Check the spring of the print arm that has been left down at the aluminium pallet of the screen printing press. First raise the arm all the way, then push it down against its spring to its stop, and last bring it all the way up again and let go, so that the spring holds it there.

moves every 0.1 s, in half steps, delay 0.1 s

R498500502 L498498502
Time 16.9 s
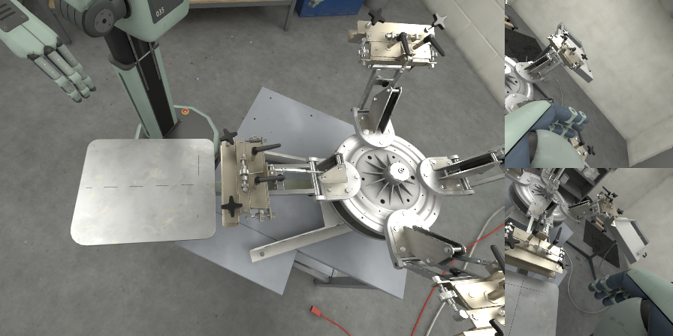C565 R436585328501600500585499448081t513490603i518589604m503590605r489590602e425539396 L539581405429494430435470570081t513510603i518411604m503411605r489410602e525574521

R508502502497498493500t500503501i500497501m500496500r500496500
R524508501495496487500t500507501i500493501m500493500r500493500
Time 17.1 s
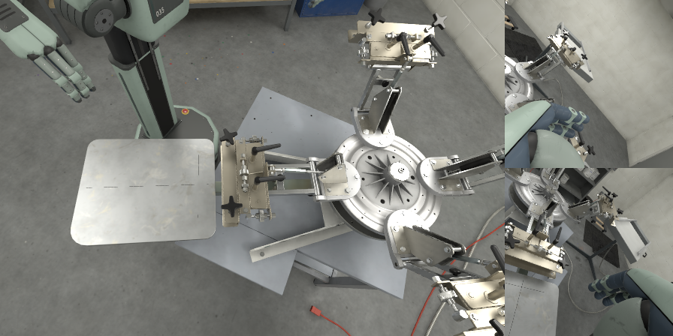C565 R436585328501600500586499448081t513490603i518589604m503589605r489590602e425539396 L539581405428494430435470570081t513510603i518411604m503411605r489410602e525574521

R547520501491492477500t500510501i500490501m500490500r500490500
R572532498487488466500t500511500i500489500m500489500r500490500
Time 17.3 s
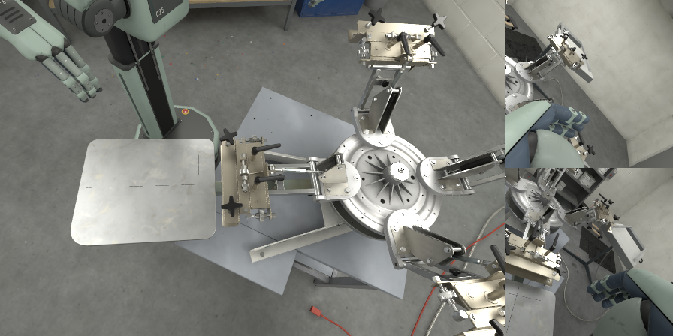C565 R440586328508600497586492450077t513494604i518583606m503585605r490585602e425539397 L538581405429494430435470570081t513510603i518411604m503411605r489410602e525574521

R586544491486486462500t500511500i500490500m500489500r500489500e510504484
R584556482489488467500t500511500i500490500m500489500r500489500e497502469 L498500500
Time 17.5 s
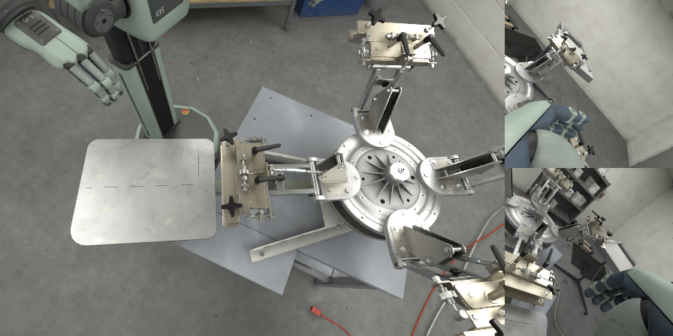C565 R450590327521597493587478455063t513501605i518576605m503578605r490578602e427539397 L539581405429494430435470570081t513510603i518411604m503411605r489410602e525574521

R577566479490486471500t500502500i500499500m500496500r500494500e490506444
R569576475490482471500t500510500i500495500m500498500r500495500
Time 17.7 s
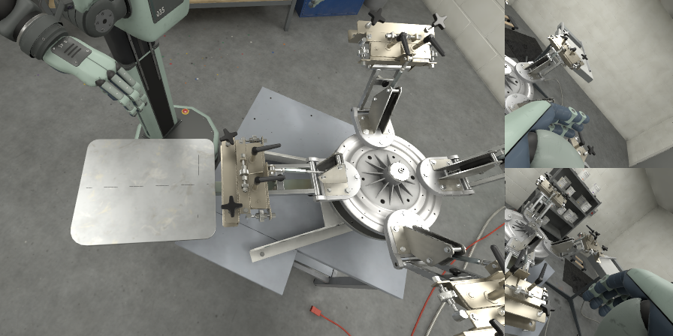C565 R460597325533594491586466461051t513508605i518571606m503571605r490571602e427539393 L539581405429494430435470570081t513510603i518411604m503411605r489410602e525574521

R557588474490478471500t500501500i500499500m500498500r500499500e473526387
R543596475491474469500t500504500i500496500m500495500r500497500e445544366
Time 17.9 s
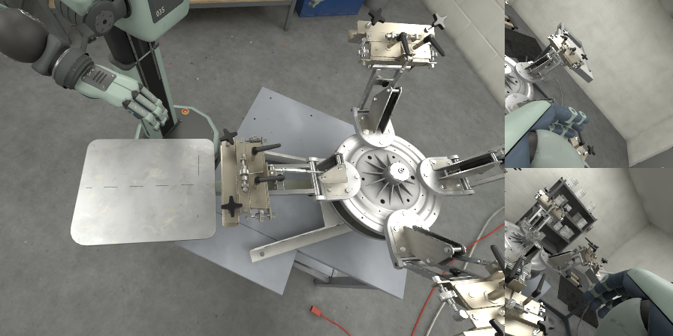C565 R467606322543590490584456469047t513510605i518570606m503571605r490569602e426541385 L539581405429494430435470570081t513510603i518411604m503411605r489410602e525574521

R529598480489472469500t500505500i500497500m500498500e423568353
R518600486487468468500t501517497i500490499m500495499e413596353
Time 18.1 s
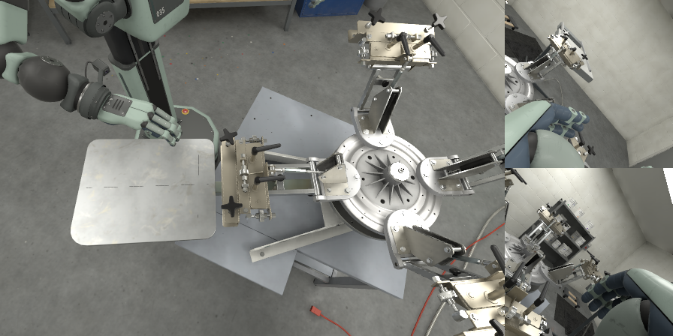C565 R472616320554584493582446479044t513511605i518568606m503568605r490568602e420545371 L539581405429494430435470570081t513510603i518411604m503411605r489410602e525574521

R512602491487468468500t500501500i500498500m500498500r500499500e416624364
R511608496489472469500t500496500m500499500e422646384
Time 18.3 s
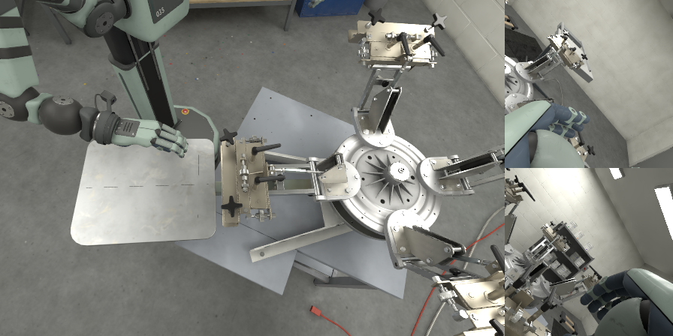C565 R475627318564577496576436492032t513520604i518563605m503566605r490567602e411555355 L538581405429494430435470570081t513510603i518411604m503411605r489410602e525574521

R515610499492480473500e443650409
R518612500497488479500e447654435
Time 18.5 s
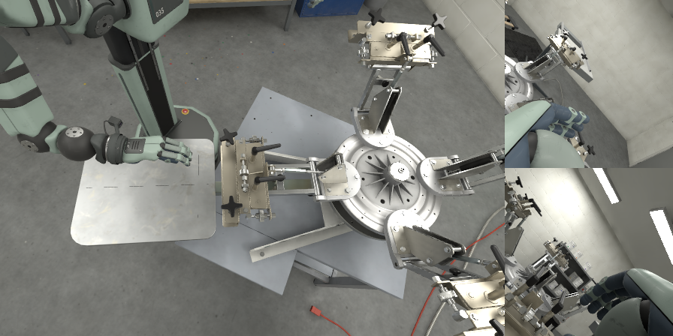C565 R477638318573569500569427501037t513515604i518565606m503566605r490567602e402570342 L538581405429494430435470570081t513510603i518411604m503411605r489410602e525574521

R523600499499498485500e451638462
R522584501502504490500
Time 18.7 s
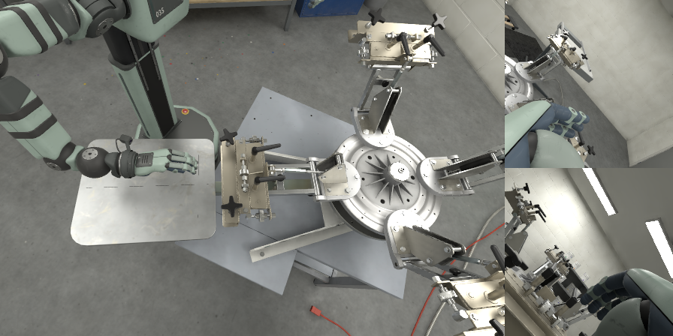C565 R480650317577564503563423504040t513513604i518566606m503566605r490567602e397587334 L539581405429494430435470569081t513510603i518411604m503411605r489410602e525574521

R518562500503506495500
R515542499
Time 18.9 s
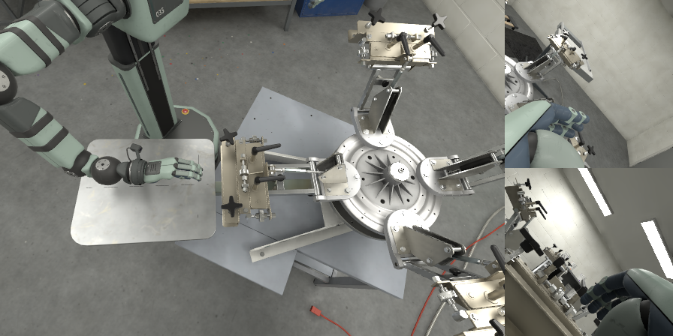C565 R483659317579561502561421502040t513513604i518566606m503566605r490567602e392600332 L538581405429494430435470570081t513510603i518411604m503411605r489410602e525574521

R508524500500504498500
R503508503
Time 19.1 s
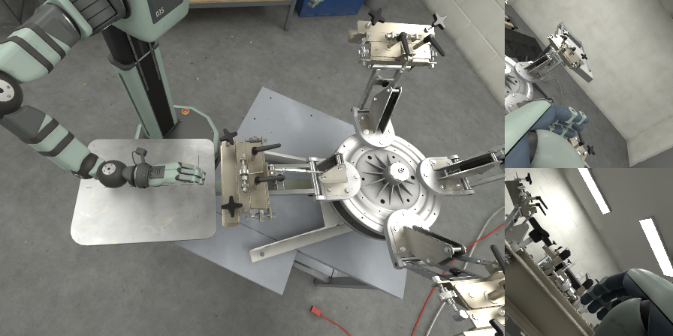C565 R484663317580560502560420501040t513513604i518566606m503566605r490567602e391607332 L538581405429494430435470570081t513510603i518411604m503411605r489410602e525574521

hold
hold
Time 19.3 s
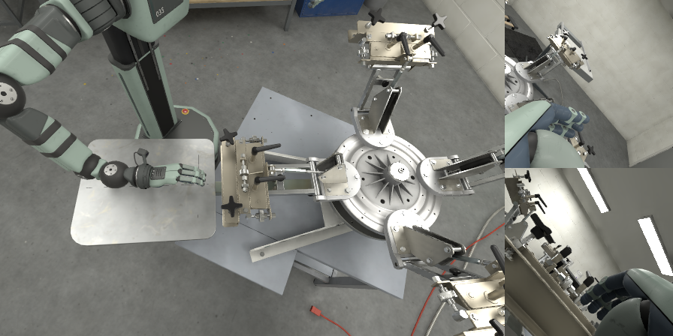C565 R484664317580560501560420500040t513513604i518566606m503566605r490567602e391609331 L538581405429494430435470570081t513510603i518411604m503411605r489410602e525574521

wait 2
R499496504
R499494506
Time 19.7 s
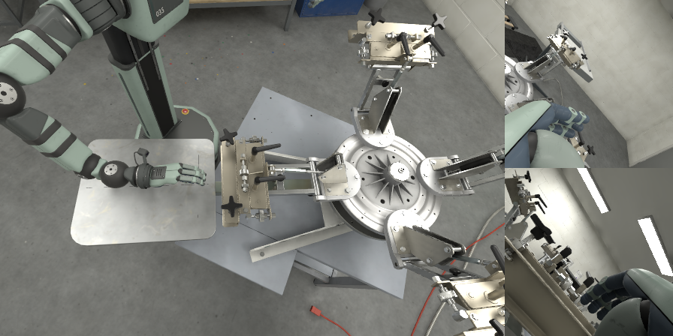C565 R485664317580560501560420501040t513513604i518566606m503566605r490567602e391609331 L538581405428494430435470570081t513510603i518411604m503411605r489410602e525574521

hold
hold
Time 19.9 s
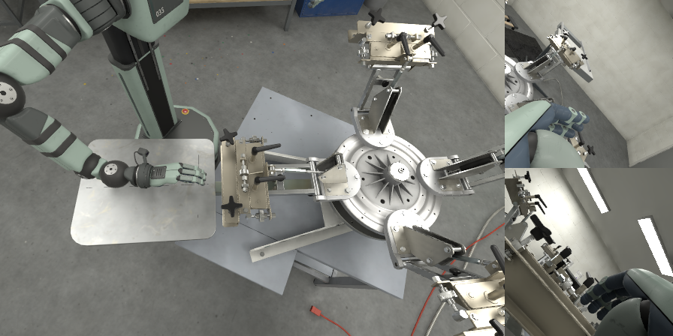C565 R485663317580560501560420501040t513513604i518566606m503566605r490567602e391609331 L538581405429494430435470570081t513510603i518411604m503411605r489410602e525574521

hold
R519496506t500503500i500496500m500497500r500497500
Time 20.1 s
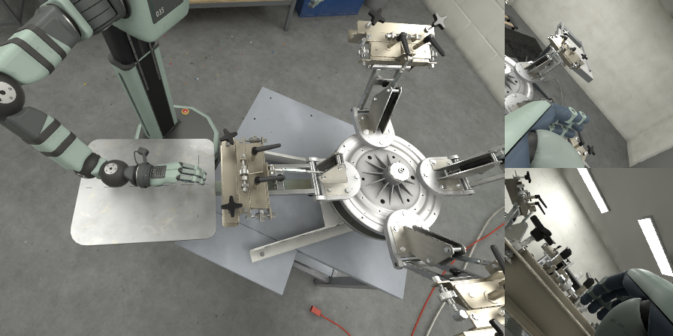C565 R485663317580560501560420501040t513513604i518566606m503566605r490567602e391608332 L538581405429494430435470570081t513510603i518411604m503411605r489410602e525574521

R541496509t500505500i500494500m500495500r500495500
R559500512500498502500r500495500
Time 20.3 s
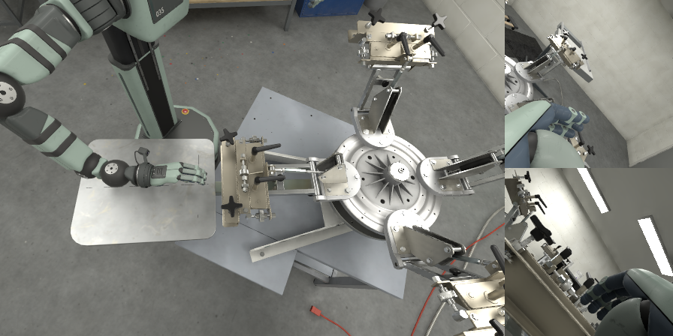C565 R486663317580560501560420501039t513513604i518565606m503565605r490566602e392609331 L538581405429494430435470570081t513510603i518411604m503411605r489410602e525574521

R569502512t500504500i500494500m500495500r500495500
R565502511t500504500i500494500m500495500r500495500
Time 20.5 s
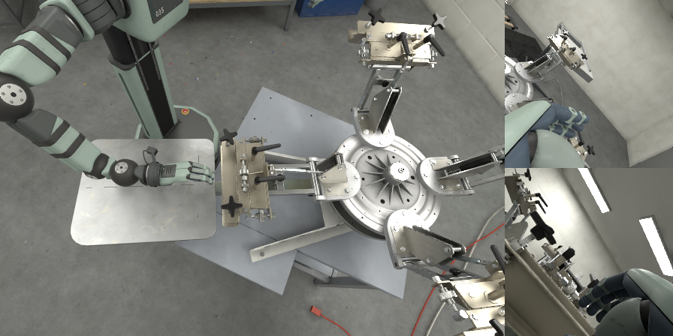C565 R492663319580560502560420501032t513517604i518561606m503562605r490563602e397608330 L538581405429494430435470570081t513510603i518411604m503411605r489410602e525574521

R552500508t500504500i500494500m500495500r500495500
R536498506498500498500t500504500i500494500m500495500r500495500
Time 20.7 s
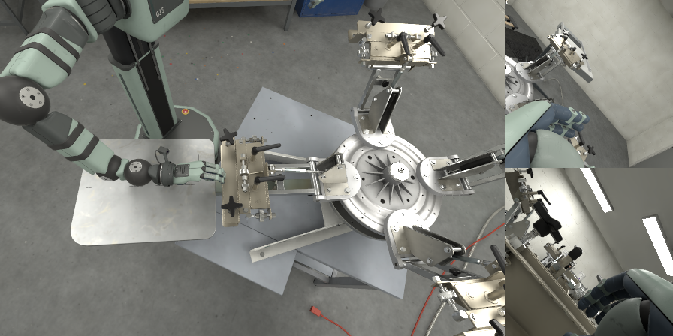C565 R500664320579561502561421501027t513519604i518557606m503559605r490560602e404609329 L539581405429494430435470570081t513510603i518411604m503411605r489410602e525574521

R521498505t500504500i500494500m500495500r500495500
R512500503t500504500i500494500m500495500r500495500
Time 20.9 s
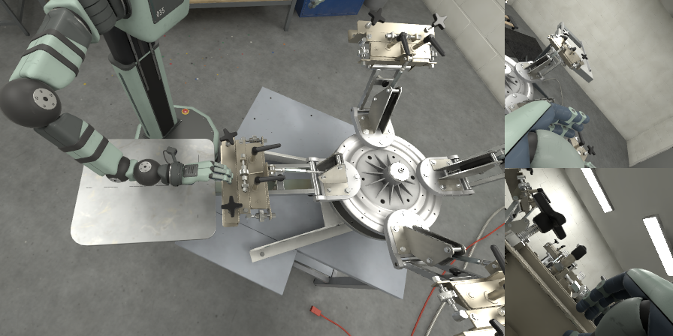C565 R505664320580560502560420501021t513521604i518554606m503556605r490557602e409609328 L539581405429494430435470570081t513510603i518411604m503411605r489410602e525574521

R506500501t500504500i500493500m500495500r500495500
Rt500504500i500493500m500495500r500494500
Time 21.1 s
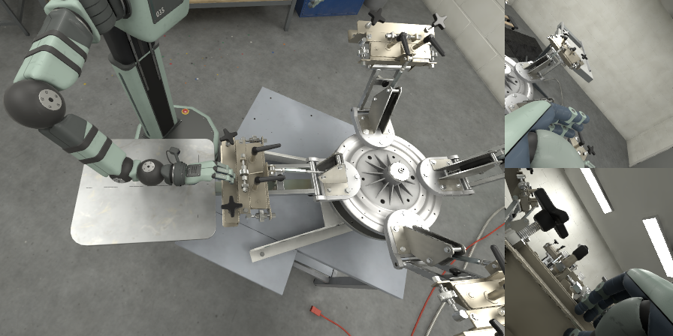C565 R506664320580560502560420501016t513523604i518550606m503553605r490554602e410610328 L538581405429494430435470570081t513510603i518411604m503411605r489410602e525574521

Rt500505500i500493499m500495500r500494500
Rt499500500i500498499m500495500r500494500
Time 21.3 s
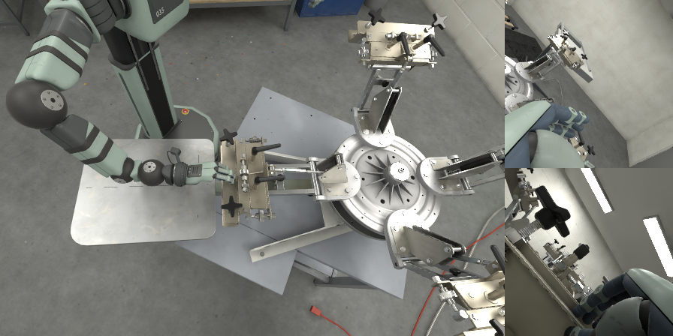C565 R506664320580560502560420501011t513525605i518547606m504550605r490550602e411610328 L539581405429494430435470570081t513510603i518411604m503411605r489410602e525574521

R499498504m500495500r500494500
Rm500495500
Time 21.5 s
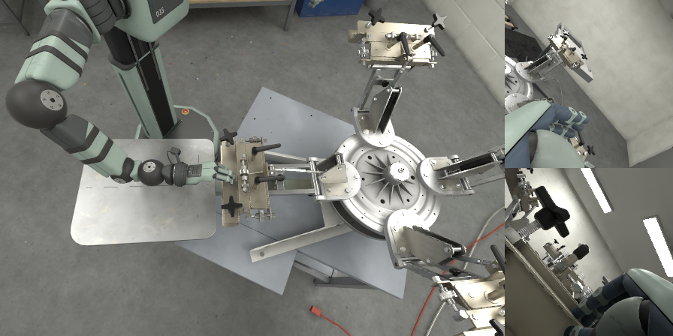C565 R506664320580560502560420501009t513525605i518546606m503547605r490547603e411610328 L538581405429494430435470570081t513510603i518411604m503411605r489410602e525574521

R500498502t501515496i499491497m500498498r500494500
R500498502t503527490i499485494m500495496
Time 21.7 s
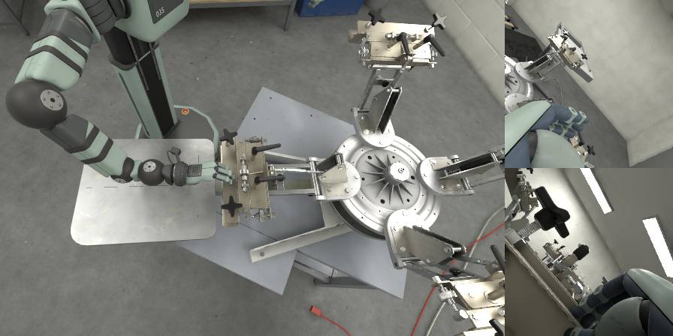C565 R506664321580560502560420501009t512523605i518545606m503545606r490543603e411610328 L538581405429494430435470570081t513510603i518411604m503411605r489410602e525574521

R502490502t505535483i498481491m501492494r501495497
R503478503t504533484i497483492m501493496r502492496
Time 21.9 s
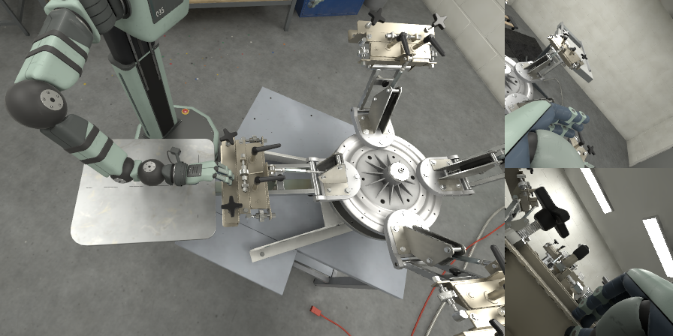C565 R506664320580560502560420501006t513525605i519543605m503545605r489542604e411610328 L538581405429494430435470570081t513510603i518411604m503411605r489410602e525574521

R507456504502500502500m500495498
R511436505r501494497
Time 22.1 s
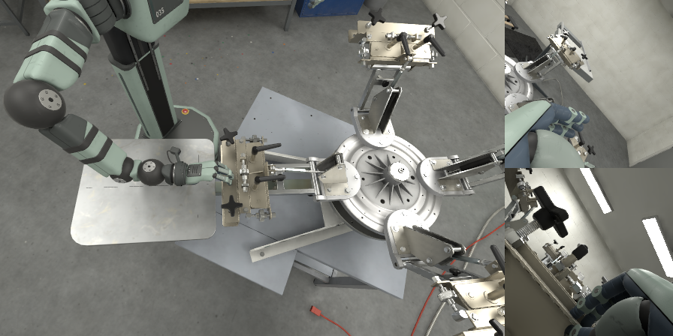C565 R506663320580559502559420501004t514526604i519542605m504543603r490542603e410609328 L538581404428494430435470570081t513510603i518411604m503411605r489410602e525574521

R523416507
R533404508501500504500
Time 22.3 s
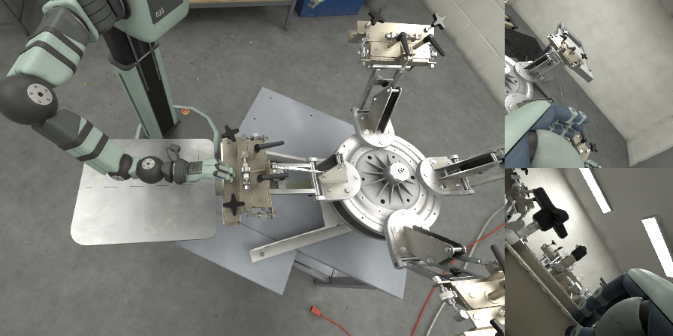C565 R507657320580560502560420501004t512526604i518541605m503543604r490541603e408605329 L538581404428494430435470570081t513510603i518411604m503411605r489410602e525574521

R547396509
R560396508501500504500e514442511
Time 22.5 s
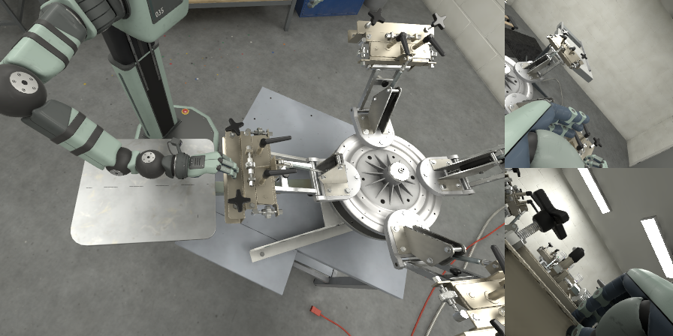C565 R509648320580560502560420501002t512527604i517541605m503543604r490541602e406600329 L538581405428494430435470570081t513510603i518411604m503411605r489410602e525574521

R570404508501500506500e528444513
R574416509t505529487r501493496
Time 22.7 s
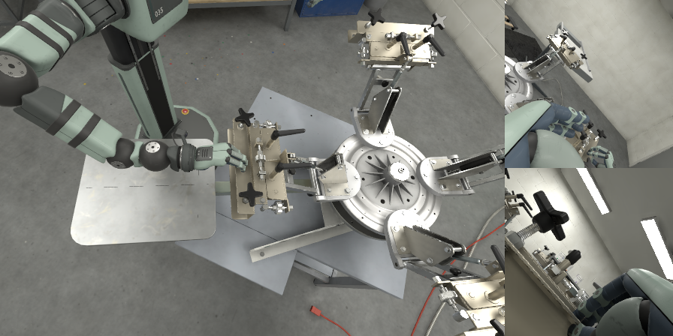C565 R515637321579561502561421501000t512529603i517541605m503543604r490541602e406594330 L538581405428494430435470570081t513510603i518411604m503411605r489410602e525574521

R570432506
R565444505501502506500
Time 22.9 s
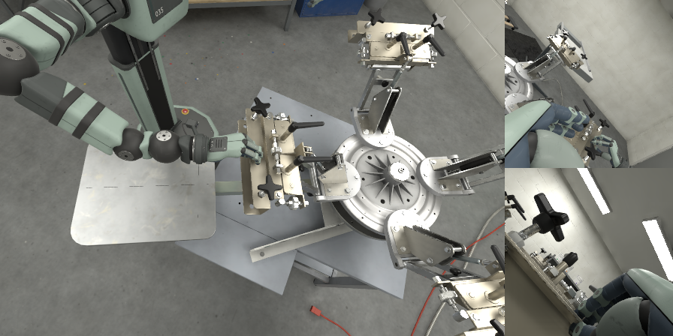C565 R523628322579562502562421502000t512531603i517541605m503543604r489542602e410589332 L538581405429494430435470570081t513510603i518411604m503411605r489410602e525574521

R552460504t505526487i498483491m501495497r502492496
R538474503
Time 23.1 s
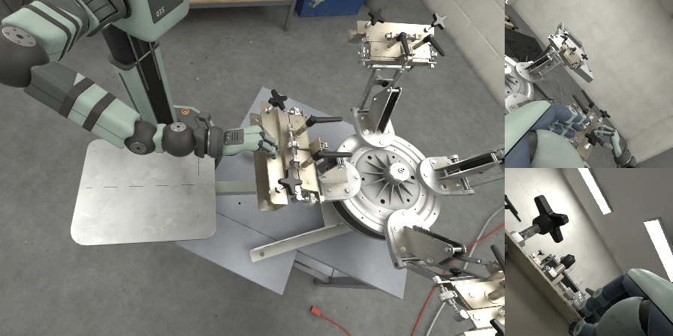C565 R530622323578563502563422502000t512531603i518542605m503543604r488542603e416585333 L539581405429494430435470570081t513510603i518411604m503411605r489410602e525574521

R518486500
R502494498
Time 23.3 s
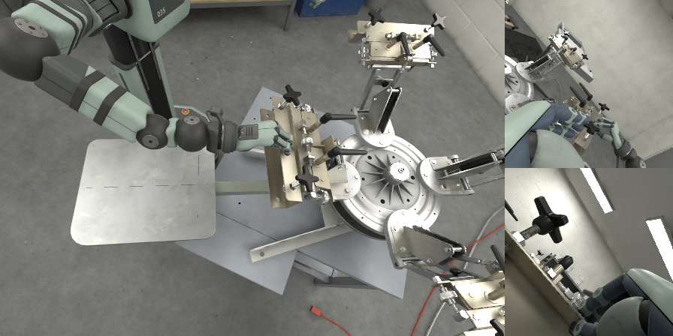C565 R536618323577563502563423502000t512531603i518542605m503543604r489542603e420582334 L539581405429494430435470570081t513510603i518411604m503411605r489410602e525574521

R502494498502500500500
R498496500
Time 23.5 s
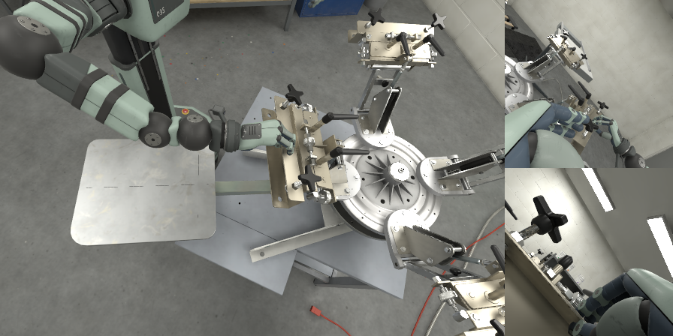C565 R536618323577564501564423501000t513531603i518541605m504543603r489542602e421582335 L538581405428494430435470570081t513510603i518411604m503411605r489410602e525574521

R481506502
R463518502m500496498r502491495
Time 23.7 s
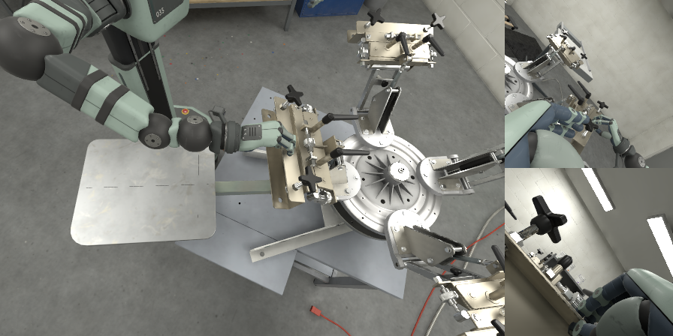C565 R536618323577564502564423501000t513530603i518541605m504542603r489542602e421582335 L538581405428494430435470570081t513510603i518411604m503411605r489410602e525574521

R439538498500502500500
R415560493t504526486m500493496r502493497
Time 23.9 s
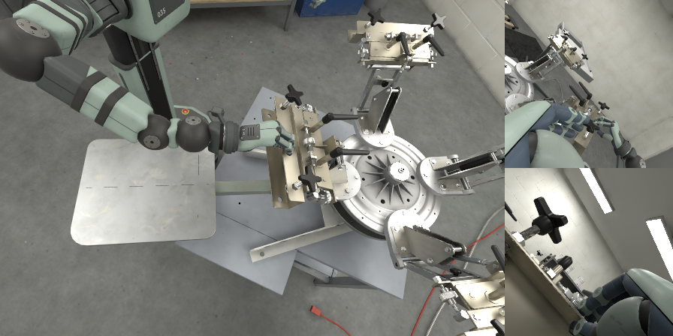C565 R535618323578563502563422502000t513532603i518543606m504544604r488544603e419583334 L540581405429494430435470569081t513510603i518411604m503411605r489410602e525574522

R403582486503502503500
R404596482503502503500
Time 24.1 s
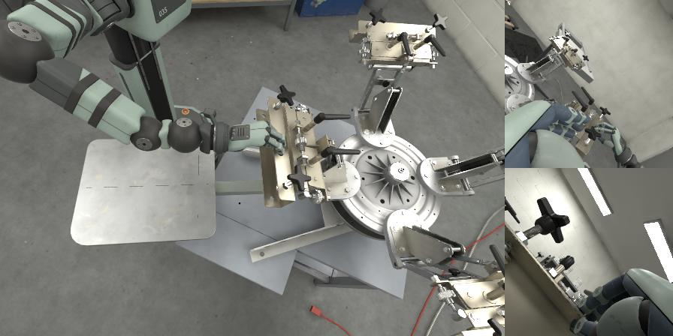C565 R529622324579562501562421503000t513534603i519545606m503546605r487545604e413585333 L540581406429493430435470570081t513510603i518411604m503411605r489410602e525574522

R416606483
R429610488503502505500
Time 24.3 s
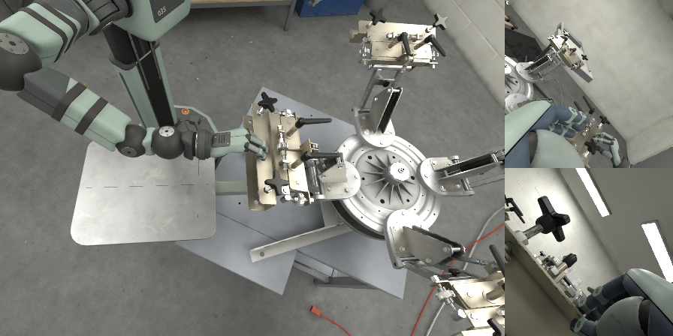C565 R520630323580560501560420503000t513534603i519546607m502547605r488546604e408590331 L538581406428494430435470570081t513510603i518411604m503411605r489410602e525574521

R446608496503500505500
R457604498503500505500
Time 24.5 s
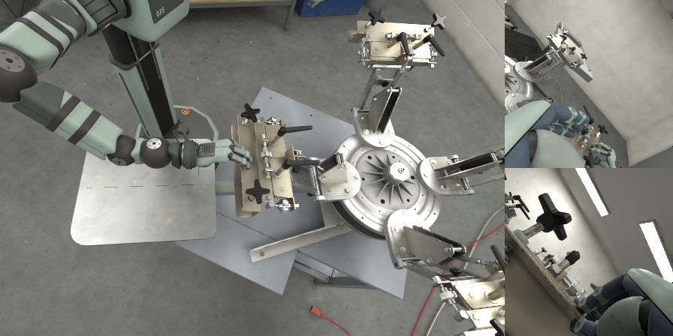C565 R513639321580559501559420502000t513534603i519546606m502547605r488546604e405595330 L538581405428494431435470570081t513510603i518411604m503411605r489410602e525574521

R469590499
R482576500503500507500
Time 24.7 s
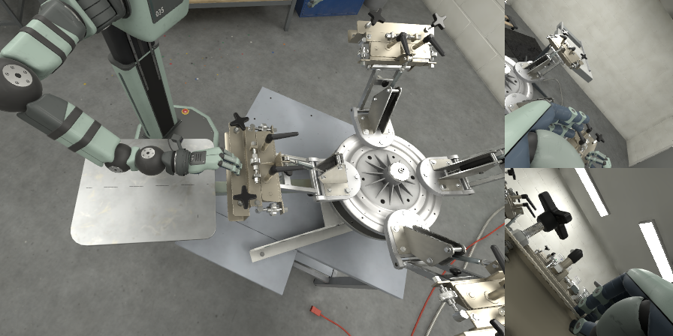C565 R509648321581558501558419502001t513533603i519546606m502547605r488545604e405601329 L538581405428494430435470570081t513510603i518411604m503411605r489410602e525574521

R489556502m501492497r502493497
R493542503
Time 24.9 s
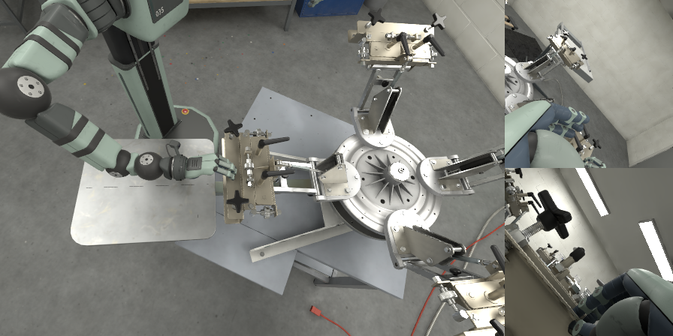C565 R507655320581558501558419502002t513531603i518545606m502546604r488544604e407605329 L538581405429494430435470570081t513510603i518411604m503411605r489410602e525574521

R498532502i497481491
R497528503
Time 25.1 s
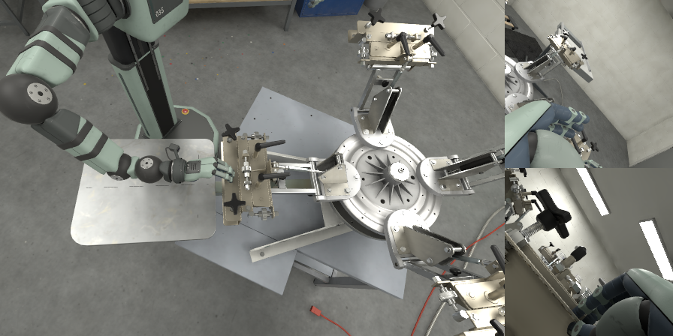C565 R506659320581558501558419502003t513529604i518544606m502546604r489544603e408607328 L538581405429494430435470570081t513510603i518411604m503411605r489410602e525574521

R497528503501500504500
R497528503i497482491m501494498r501495498
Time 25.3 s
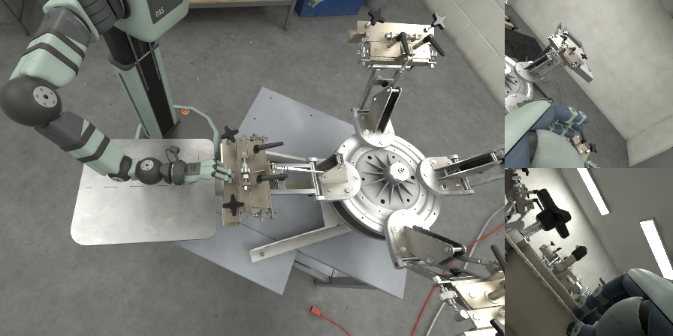C565 R506661320581558501558419501004t513529604i519544606m502546604r489544603e409609328 L538581405429494430435470570081t513510603i518411604m503411605r489410602e525574521

R500526502
R500522502
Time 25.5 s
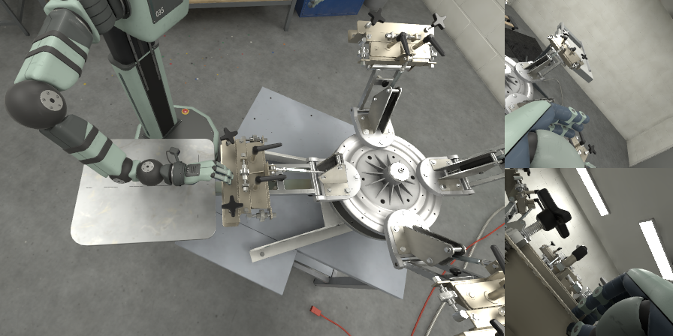C565 R506664320582558501558418502004t513529604i519544606m503546604r489544603e411611328 L538581405429494430435470570081t513510603i518411604m503411605r489410602e525574521

hold
R501516504
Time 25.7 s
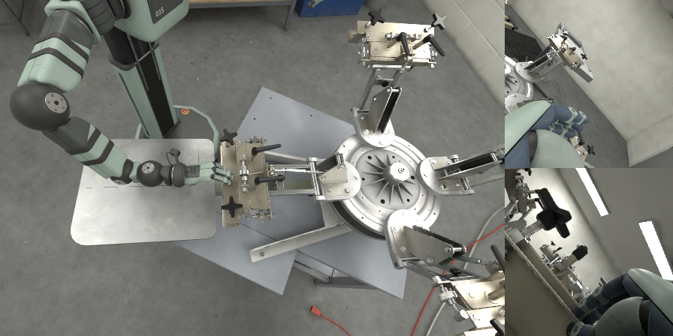C565 R506665320582557501557418502004t514529604i518544606m503546604r489544603e411612328 L538581405429494430435470570081t513510603i518411604m503411605r489410602e525574521

hold
hold
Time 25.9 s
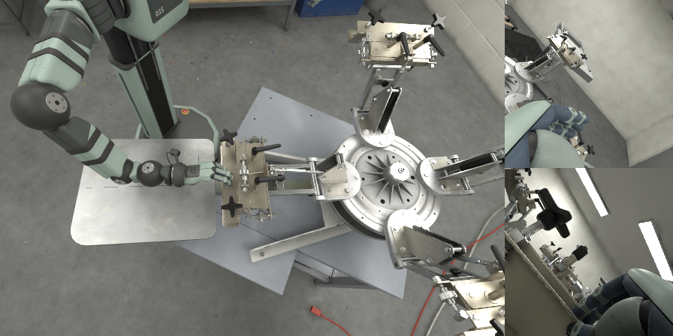C565 R506665320582557501557418502004t514529604i518544606m503546604r489544603e412612328 L538581405428494430435470570081t513510603i518411604m503411605r489410602e525574521

R502496502
R504476501e477474501
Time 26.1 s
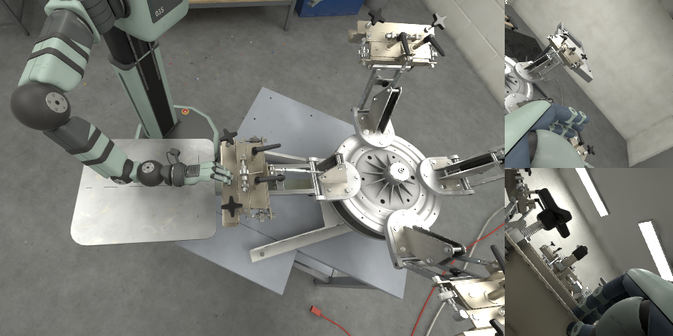C565 R506665320582557501557418502004t514529604i518544606m503546604r489544603e412612328 L538581405428494430435470570081t513510603i518411604m503411605r489410602e525574521

R510448502503500507500
R515424506t503532484i498484493m501496499r500497499
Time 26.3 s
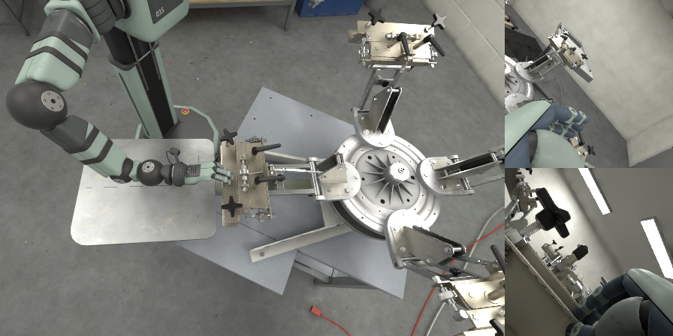C565 R506664320581559501559419501004t514527604i518543606m503545604r489543603e410610328 L539581404429494430435470570081t513510603i518411604m503411605r489410602e525574521

R525404508501498504500
R537396509
